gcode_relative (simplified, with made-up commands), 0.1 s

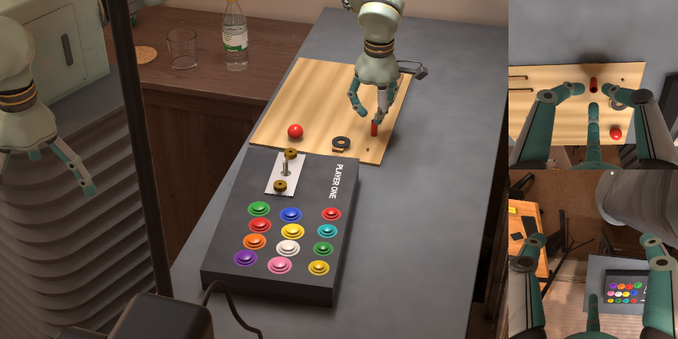R 305 -168 274, 0 0 -100, 0 100 0, 142, tips 0 -82 147, 71 41 147, -71 41 147. L 424 565 66, -1 0 -100, 77 -63 -1, 30, tips 0 23 146, 20 -12 147, -20 -11 146. Base. Camera 1208 -625 1022, -55 57 -61, 74 67 -5

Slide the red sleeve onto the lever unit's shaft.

T2 G91 G1 X-0.2 Y0.4 Z-6.8 A0.0 B0.0 C0.0 S20.6
